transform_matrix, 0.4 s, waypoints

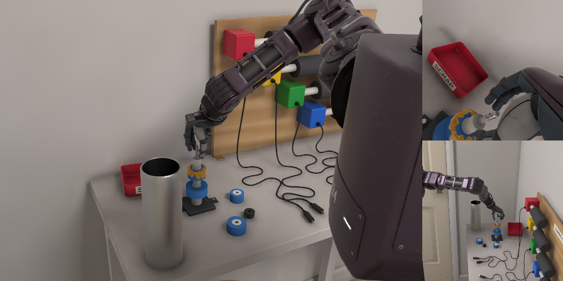R 319 -521 165, -1 0 -100, 54 -84 0, 33, tips 13 16 104, 20 62 105, 5 62 105, -9 34 56, -18 33 50. Base. Camera 255 379 642, 3 -89 -45, -100 -4 2
matrix: 0.843 0.537 -0.008 0.319 0.537 -0.843 0.000 -0.521 -0.006 -0.004 -1.000 0.165; gripper: 0.033; thumb: 0.013 0.016 0.104; index: 0.020 0.062 0.105; middle: 0.005 0.062 0.105; ring: -0.009 0.034 0.056; little: -0.018 0.033 0.050
base: 0.000 0.000 0.000

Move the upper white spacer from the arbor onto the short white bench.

matrix: 0.844 0.537 -0.005 0.319 0.537 -0.844 -0.002 -0.522 -0.005 -0.001 -1.000 0.137; gripper: 0.024; thumb: 0.013 0.022 0.104; index: 0.020 0.059 0.105; middle: 0.005 0.059 0.105; little: -0.017 0.033 0.050
